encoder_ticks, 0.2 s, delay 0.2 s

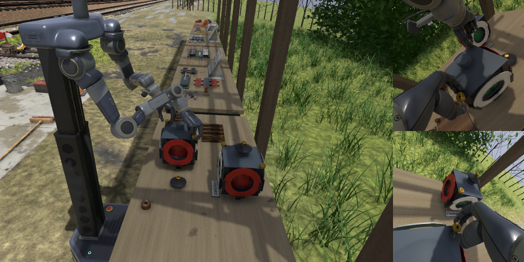R joints 6 35 -51 81 -8 -95 74, 537 -74 211, 0 1 -100, 84 -55 -1, 17, tips 14 31 124, 24 64 125, 6 63 125, -10 43 56, -22 42 51. L joints 68 31 -115 121 2 -79 48, 378 81 215, 0 -1 -100, -99 17 -1, 31, tips 15 -24 124, 24 -70 125, 6 -70 125, -10 -40 66, -22 -39 59. Torso joints 820. Base. Camera 553 -1158 841, 0 87 -48, 100 3 5
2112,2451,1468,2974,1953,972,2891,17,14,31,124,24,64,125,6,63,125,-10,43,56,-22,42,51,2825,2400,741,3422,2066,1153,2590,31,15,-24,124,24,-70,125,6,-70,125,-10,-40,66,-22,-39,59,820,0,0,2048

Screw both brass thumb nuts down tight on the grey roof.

1972,2529,1553,2819,1945,817,3172,3,17,52,117,22,54,122,6,52,121,-11,42,56,-21,41,51,2823,2400,738,3419,2064,1152,2591,31,15,-24,124,24,-70,125,6,-70,125,-10,-40,66,-21,-39,59,820,0,0,2048
